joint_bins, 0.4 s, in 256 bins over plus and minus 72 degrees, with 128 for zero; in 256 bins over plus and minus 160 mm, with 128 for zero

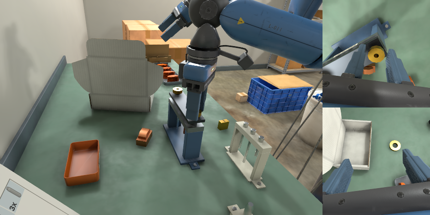R joints 11 6 112 4 -72 161, 608 -298 267, 72 -6 -69, 8 -98 17, 94. L joints -13 20 85 0 -105 -15, 542 110 153, 0 0 -100, 46 89 0, 39. Torso joints 845. Base. Camera 646 540 399, -4 -87 -49, -100 3 3

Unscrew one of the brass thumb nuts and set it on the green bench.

128 128 128 128 128 128 255 128 128 128 128 128 44 107 128 128 128 128
